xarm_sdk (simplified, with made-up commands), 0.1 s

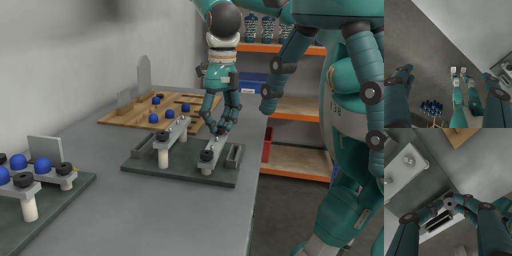R 381 -168 916, 0 -1 -100, -96 -28 0, 18, tips 0 -17 145, 12 17 146, -12 19 146. L 508 231 1077, 0 0 -100, 0 -100 0, 126, tips 0 75 145, 12 -74 147, -12 -74 147. Base. Camera 736 435 1180, -40 -84 -36, -91 42 2
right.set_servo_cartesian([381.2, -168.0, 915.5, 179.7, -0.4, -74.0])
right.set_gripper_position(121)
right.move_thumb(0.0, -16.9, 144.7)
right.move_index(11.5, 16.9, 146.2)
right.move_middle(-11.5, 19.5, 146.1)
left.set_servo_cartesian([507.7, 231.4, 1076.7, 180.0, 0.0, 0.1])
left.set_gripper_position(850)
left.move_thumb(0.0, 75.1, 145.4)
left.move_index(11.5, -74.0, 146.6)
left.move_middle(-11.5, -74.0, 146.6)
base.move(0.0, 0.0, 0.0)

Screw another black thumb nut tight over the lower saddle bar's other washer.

right.set_servo_cartesian([381.2, -167.9, 916.2, 180.1, -0.1, -102.9])
right.set_gripper_position(20)
right.move_thumb(0.0, 2.1, 135.8)
right.move_index(11.5, 1.9, 140.4)
right.move_middle(-11.5, 3.5, 140.3)
left.set_servo_cartesian([507.6, 231.8, 1075.9, 179.9, 0.0, 0.1])
base.move(0.1, 0.0, 0.0)
